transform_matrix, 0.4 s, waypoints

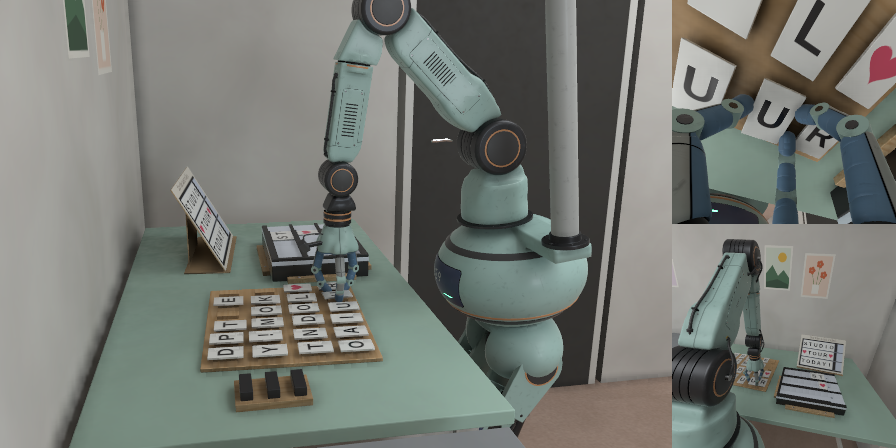R 322 -5 27, 1 -1 -100, -7 -100 0, 38, tips 0 -40 146, 17 11 147, -17 14 148. Base. Camera 612 1329 541, -20 -94 -26, -98 21 0
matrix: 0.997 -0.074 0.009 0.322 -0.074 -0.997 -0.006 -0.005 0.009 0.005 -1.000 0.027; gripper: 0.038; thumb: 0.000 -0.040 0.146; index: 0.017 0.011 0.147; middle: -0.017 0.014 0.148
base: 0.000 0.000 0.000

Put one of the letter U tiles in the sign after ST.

matrix: 0.997 -0.073 0.003 0.325 -0.073 -0.997 0.001 -0.027 0.003 -0.001 -1.000 0.085; gripper: 0.024; thumb: 0.000 -0.033 0.145; index: 0.015 0.006 0.145; middle: -0.016 0.011 0.148
